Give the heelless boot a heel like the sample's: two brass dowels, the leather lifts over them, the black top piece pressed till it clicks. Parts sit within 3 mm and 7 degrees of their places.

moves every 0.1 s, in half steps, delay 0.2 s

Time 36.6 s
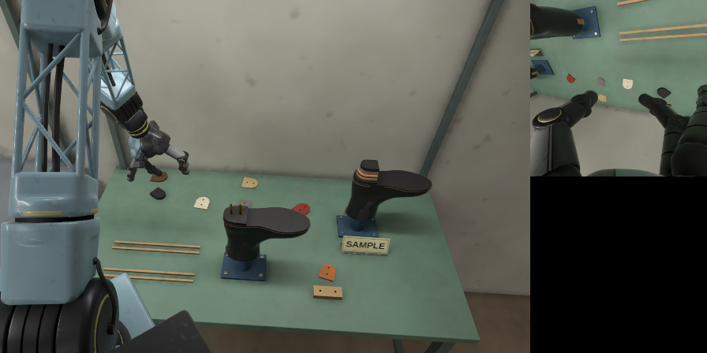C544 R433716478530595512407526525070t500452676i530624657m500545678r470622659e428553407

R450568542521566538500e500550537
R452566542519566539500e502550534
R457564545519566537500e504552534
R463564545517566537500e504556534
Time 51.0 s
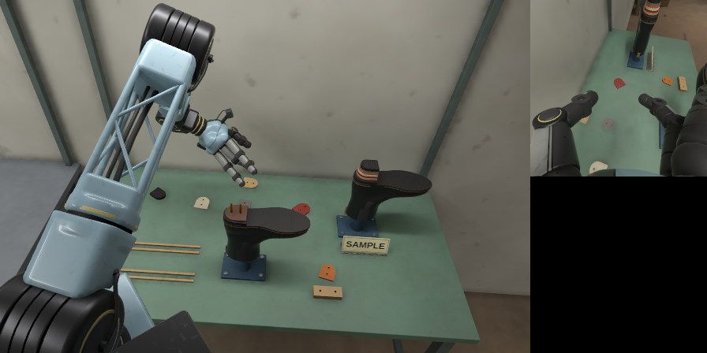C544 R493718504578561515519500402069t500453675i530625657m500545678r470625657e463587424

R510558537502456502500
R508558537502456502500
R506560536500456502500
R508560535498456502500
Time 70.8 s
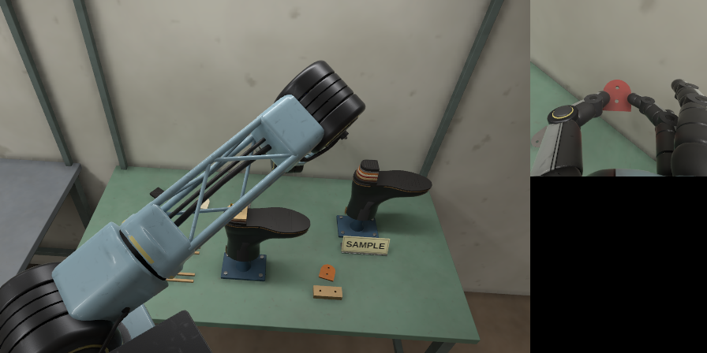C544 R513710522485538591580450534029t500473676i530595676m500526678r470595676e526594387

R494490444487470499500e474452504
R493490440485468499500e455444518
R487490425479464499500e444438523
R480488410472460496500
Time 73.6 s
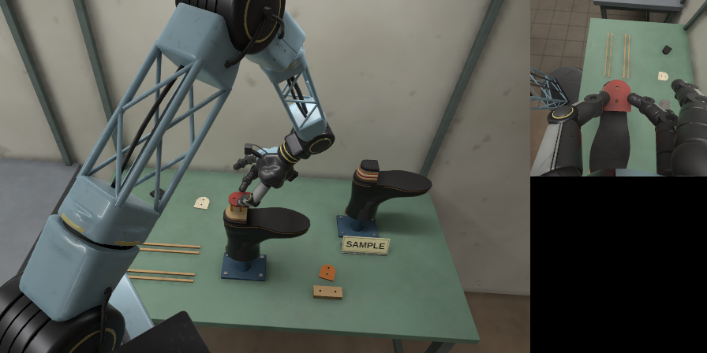C544 R491703443440580503504500600029t500473676i530595676m500526678r470595676e490553389

R500514498
R500510500
hold
hold
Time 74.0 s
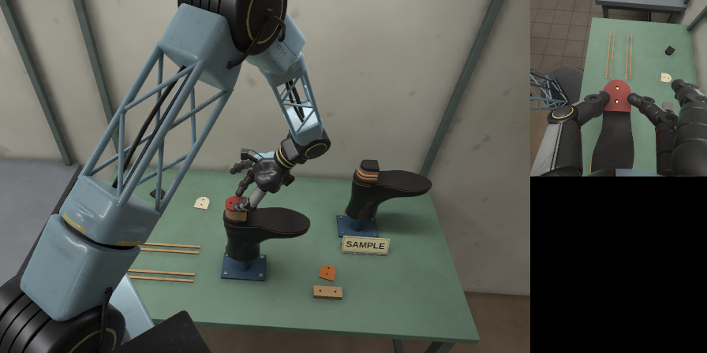C544 R490705442440580503504500600029t500473676i530595676m500526678r470595676e491554390

hold
hold
R500512500
R500524500500502500500
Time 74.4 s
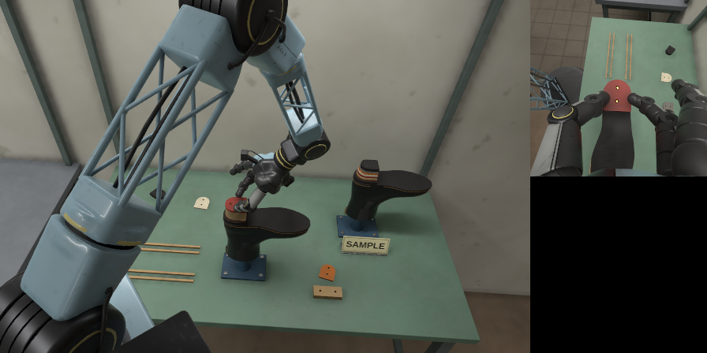C544 R490705442440580503504500600029t500473676i530595676m500526678r470595676e490554390

R500530500500504500500
R500526500
R498518498e511510502
R498510498
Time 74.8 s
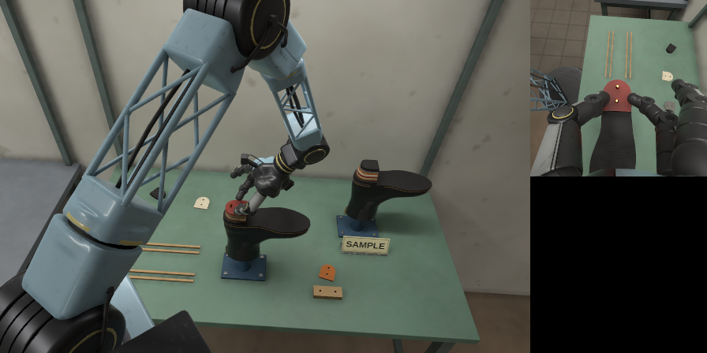C544 R490710442440580503505500600029t500473676i530595676m500526678r470595676e492557392

hold
R500504500
hold
hold
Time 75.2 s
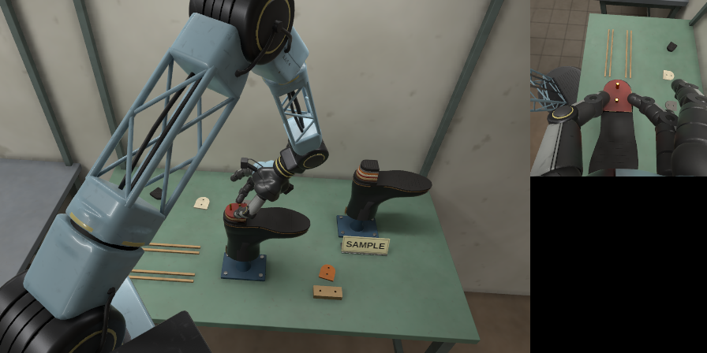C544 R490712442440580504506500600029t500473676i530595676m500526678r470595676e493558392

R500502500t500516494i500502499m500474489r500502499
R500498500t500503497i500514493m500490495r500514493
R500490500t500489500i500522487m500508499r500517491
R498478500t500485500i500519488m500515500r500521487
R496458501500506500500t500485501i500516489m500518502r500516489
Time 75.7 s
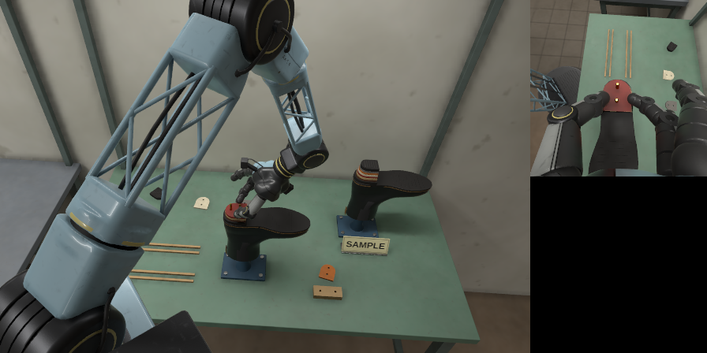C544 R490712442440580504506500600029t500472676i530599674m500525678r470599674e493558392

R491444506501514504500t500491500i500511492m500510501r500511491e487460470
R475444518502522510500t500497500r500506495e493466469
R458458532503530514500t500499500r500505496e497476476
R442476550504534518500e499490488
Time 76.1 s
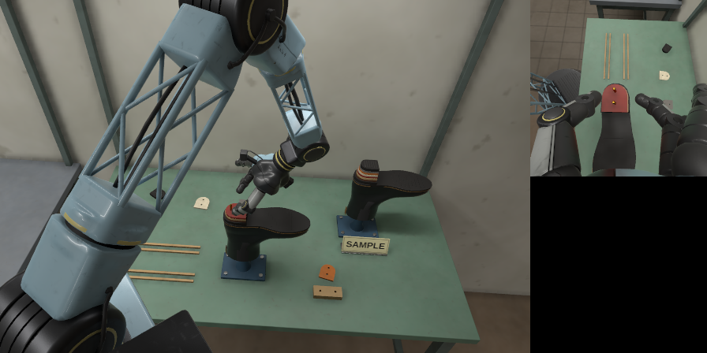C544 R489703443440579508513499599060t500458676i530624658m500540678r470621661e490551387

R434490560504534518500e503500497
R432506564505534515500e505508505
R434516570507536511500e507512511
R435526574506538507500e506518517
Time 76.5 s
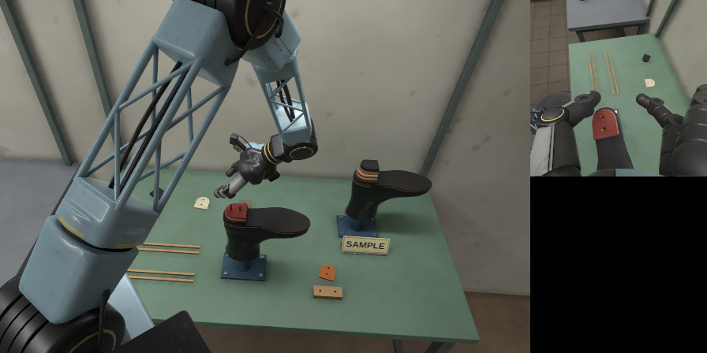C544 R476698454435572525536500593060t500457676i530624658m500541678r470623658e490550386

R437534576503540505500e505522521
R441544575502540502500e504530528
R447548573502538500500
R457550565502536498500e512540528
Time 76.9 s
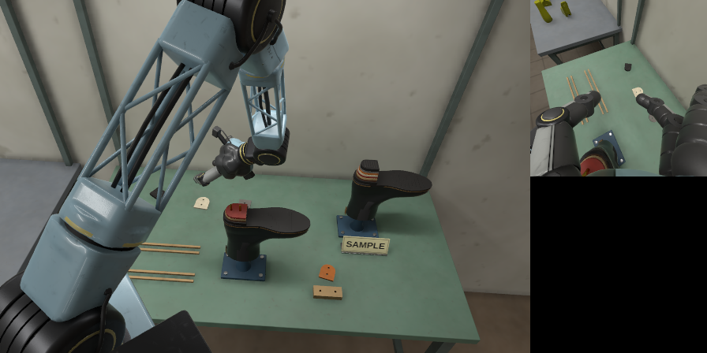C544 R463704470441568544560501580060t500457676i530624658m500541678r470623658e490555391

R465548555500532498500e514542526
R472548547500530498500
R473550545500530498500
R473556545499530496500
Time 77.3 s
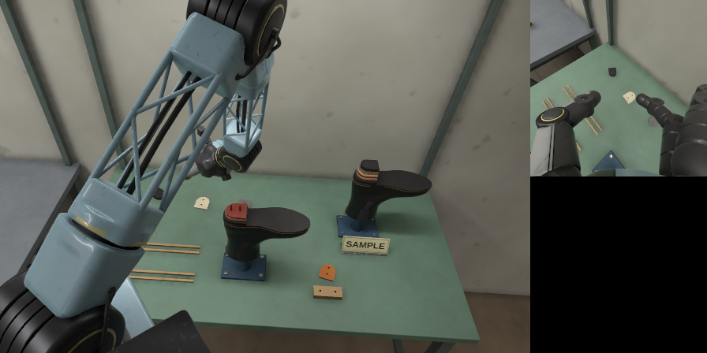C544 R455714483453568556577501563060t500457676i530624658m500541678r470623658e491563397

R477562544497530497500
R481568545498532498500
R485578544500534498500
R487592542499536496500e393566581
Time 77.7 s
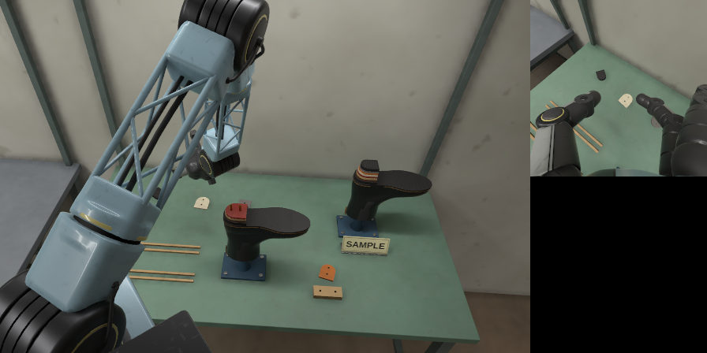C544 R450724492465570563588501548060t500457676i530624658m500541678r470623658e484569406

R490600539499538496500e390578578
R495606534499540496500e399588570
R504608528502540498500e407596560
R507610523502538498500
